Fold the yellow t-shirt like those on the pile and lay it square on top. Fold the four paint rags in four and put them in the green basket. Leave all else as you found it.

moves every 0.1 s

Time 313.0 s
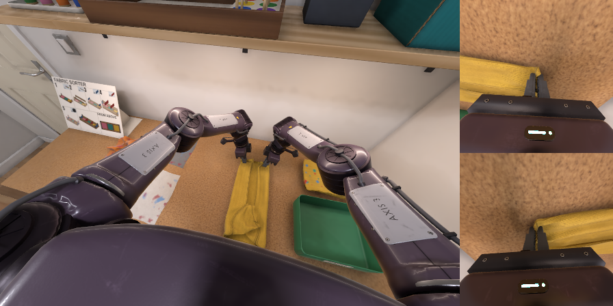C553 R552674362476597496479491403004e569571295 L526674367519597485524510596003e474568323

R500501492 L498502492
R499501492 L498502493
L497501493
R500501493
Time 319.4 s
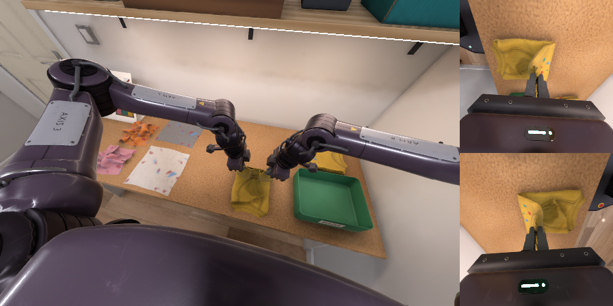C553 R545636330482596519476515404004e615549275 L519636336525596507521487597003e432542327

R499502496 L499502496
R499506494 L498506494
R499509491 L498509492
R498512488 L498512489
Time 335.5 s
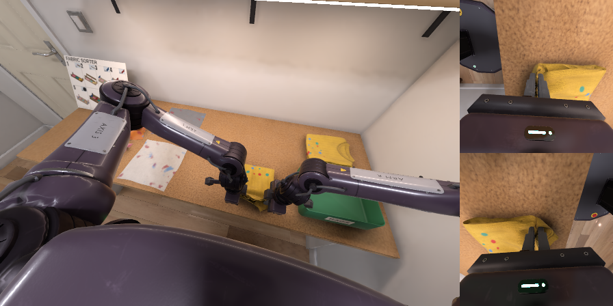C553 R543656307483597517477513404007e619560269 L512656314509599512523486596004e444553329

R499483503499503500500 L501483505501502500500
R499484504498503500500 L501484506500502500500e498488500
R500486505 L500487507500502500500e498488500
R500489505499501500500 L500489507500502500500
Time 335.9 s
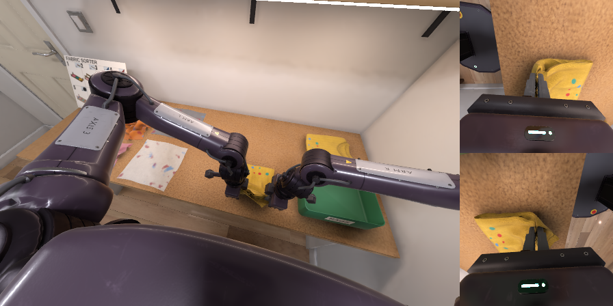C553 R543649309483597516474511404004e619556270 L513649317509599512526486595004e443548329

R500491504 L500491505
R500494502499501500500 L500494503500501500500
L500497501
R499499500
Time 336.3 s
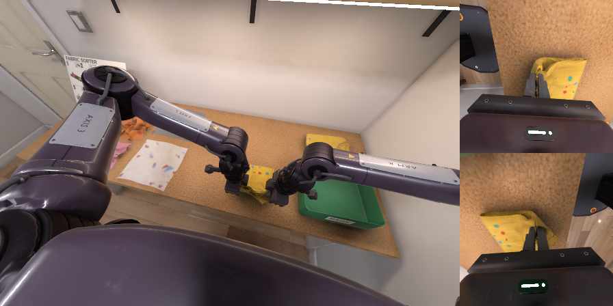C553 R543646310483597515473510404004e619555271 L513646319509599512528486595004e442546329

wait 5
R499500499
hold
hold
hold
hold
R500498500 L500497501
R500495502500501500500 L500495502
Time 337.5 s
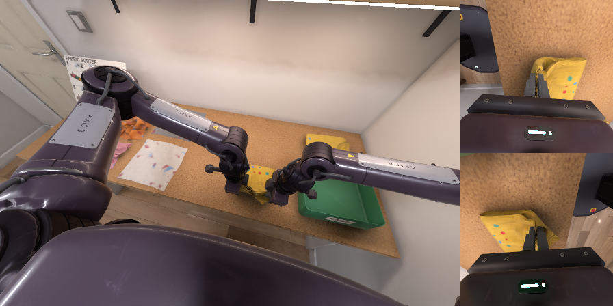C553 R543646311483597515473510404004e619555271 L513646319509599512528486595004e442546329

R501492505 L500492505501501500500
R501489507500501500500 L501489507
R502485510 L502485510501501500500
R502482513500502500500 L502482513501502500500
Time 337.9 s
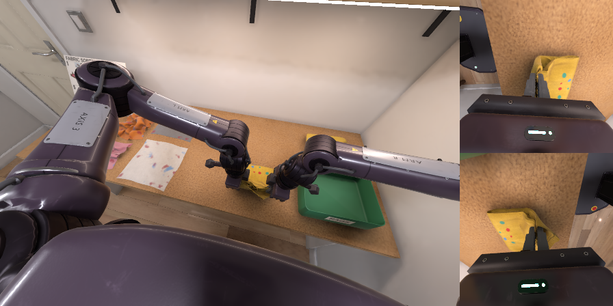C553 R544641314483597515471510405004e618553271 L514641323510599513529485595004e441543329

R502480515 L502480516501502500500
R502480516500502500500e497486505 L502480518501502500500
R501481517499502500500e495487507 L503481519501502499500
R501482516499502500500 L502482520502502499500
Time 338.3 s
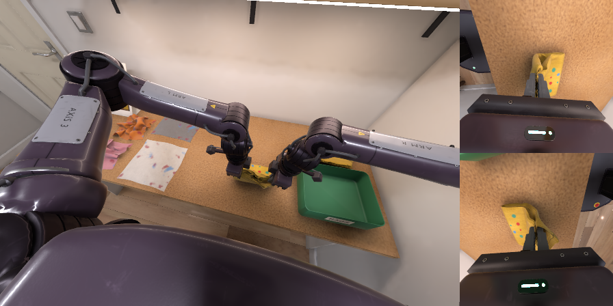C553 R545634320483597515469509405004e617548273 L515634330510599514531484594004e439539328

R500484516500504500500 L501484521502504499500
R499484517500507500500 L502484522502506499500
R498485517499508500500 L501485523502508499500
R496487517499508501500 L499486525502508499500
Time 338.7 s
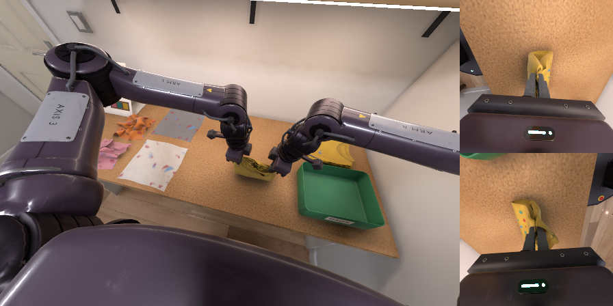C553 R545626329484598515461508408004e614545277 L516626341513598515539481590004e437535327

R494488518500509501500 L498488526502508499500e498493498
R493490517500509500500 L497490526503509499500e498493498
R492493516500509500500 L496493525503510499500
R490496515500510500500 L495496525502510499500
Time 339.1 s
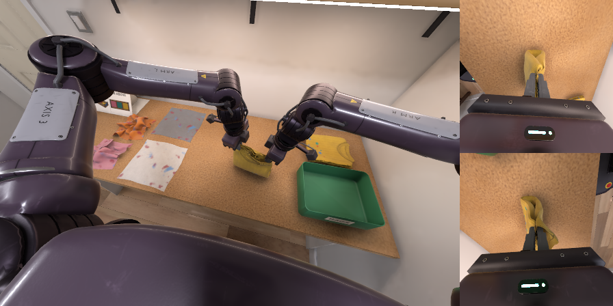C553 R542623336485598516450507414004e609544281 L515622352516597517549478584004e434533326

R487498515500511500500 L493498526502511499500
R484499516500512500500 L492498526502512499500
R481499516500513501500e475493516 L490498526502512498500
R480499515500513501500e474488515 L489499525502512498500
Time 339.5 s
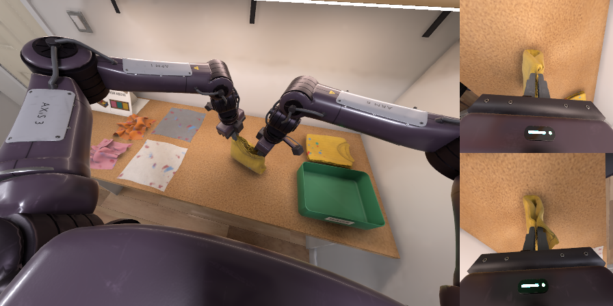C553 R536622344488598518436506423004e600542287 L513621364520597516562475574004e432533325

R480498515500512500500e473489514 L488499524502512499500
R479499515500511501500e472491513 L489499524502512499500
R480501515500511501500e472497512 L489501523502511499500
R480503515500511501500e470502512 L489503522502511499500
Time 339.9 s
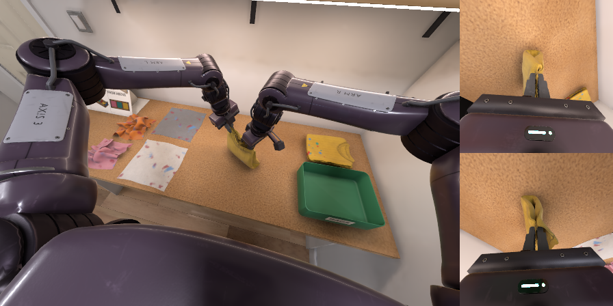C553 R526622352491598519422505438004e589538293 L507622377526596513575472560004e431533325

R480504513500510501500e471507511 L489504520502510499500
R482504511500509501500e474508509 L489504517501509499500
R485504509500508500500 L492503513501507499500
R489503507500506500500 L494503510501506499500
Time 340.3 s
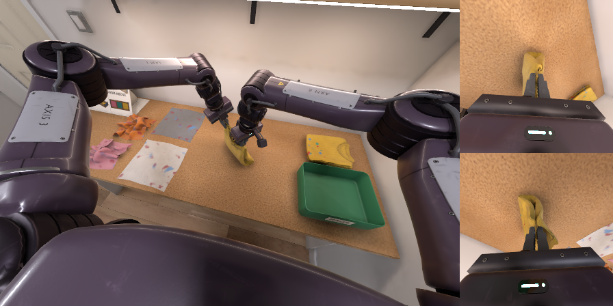C553 R518625358493598519414504449004e578541297 L502624385529595511582469549004e431535325

R493502504500504501500 L496502506
R497501501 L498501503500502500500
R499500499501501500500
hold
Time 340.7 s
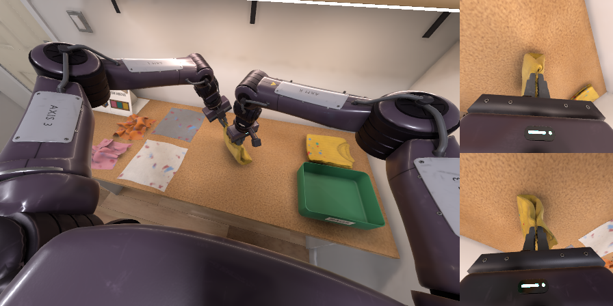C553 R516626359493598520412504453004e575542298 L501625387530595510584469545004e432535325

hold
R500499499
hold
hold
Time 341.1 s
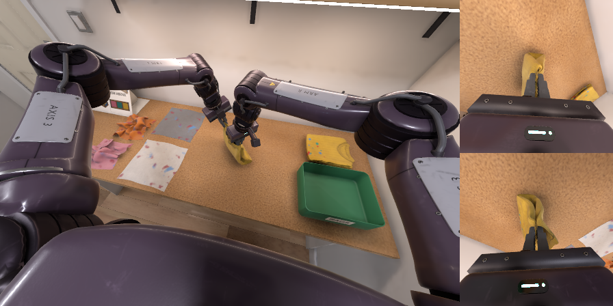C553 R515626360494598520412504453004e574542298 L501625387530595510583469545004e432535326

hold
R502499498 L501498498
R503498498
hold
L501499498
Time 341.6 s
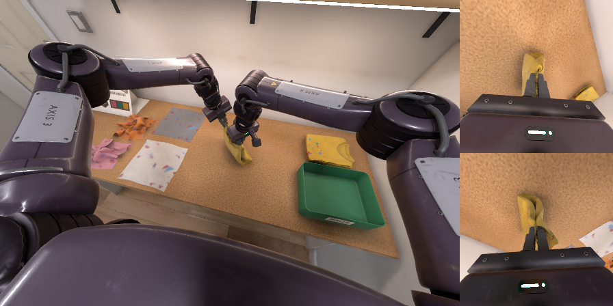C553 R516625360494598520412504453004e575542298 L501625387530595510583469545004e432535326

hold
hold
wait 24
Le501511502
Le498519502
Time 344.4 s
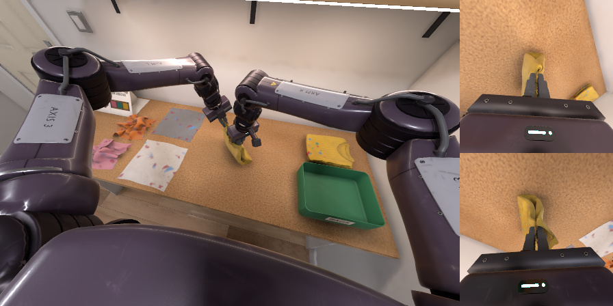C553 R516625360494598520412504453004e575542298 L501625387530595510583469545004e432537326

L500499499500501500500e499520502
L501499499e501520503
Le501520503
Le503518502
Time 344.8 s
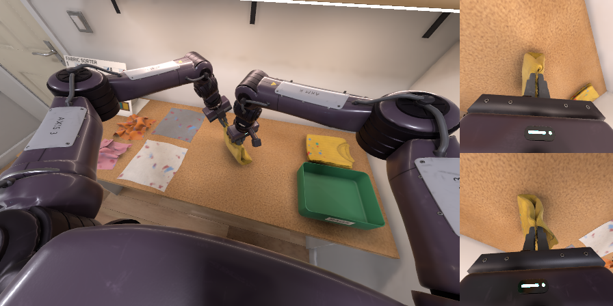C553 R516625359494598520412504453004e575541298 L501625387530595510584469545004e430545326

Le504520501
Le505518501
L500499498
hold
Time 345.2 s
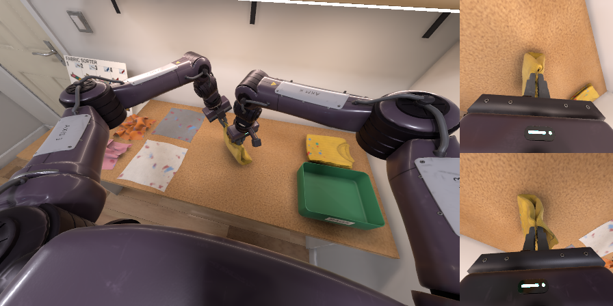C553 R516625360494598520412504453004e575542298 L501625387530595510584469545004e430552326

hold
hold
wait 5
B501500497
B506500487
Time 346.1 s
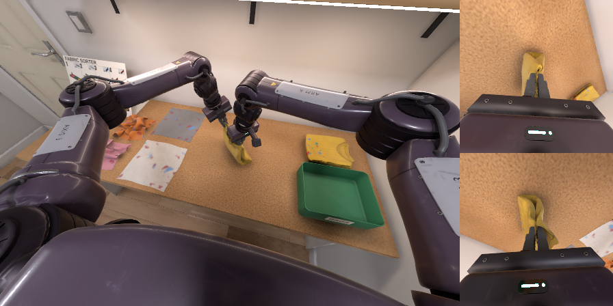C553 R516625360494598520412504453004e575542298 L501625387530595510584469545004e430552326

B513501471
B520501456
R503502501499500501500 B526501445
B530500437
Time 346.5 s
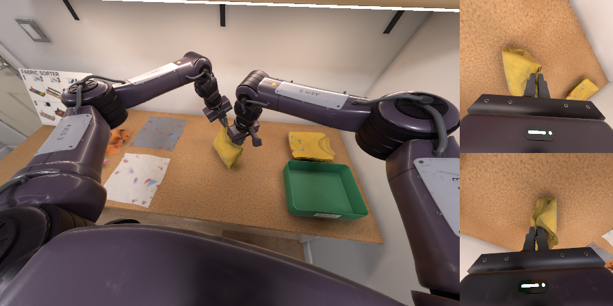C553 R517626360493598520412503452004e573542298 L502625387530595510584469545004e429552323

B531500432
B531500432
B529501436
B526501444
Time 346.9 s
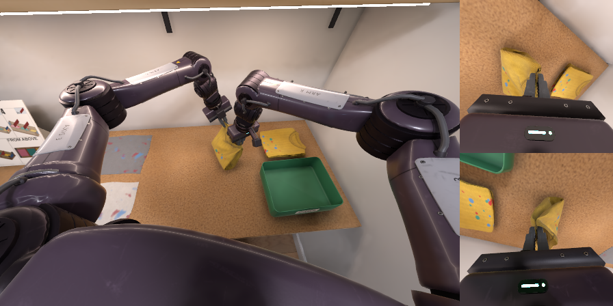C553 R516626359493598519412503452004e575542297 L501625387530595510584469545004e430552325

B520500455
B514500468
R500498497 B507500484
hold
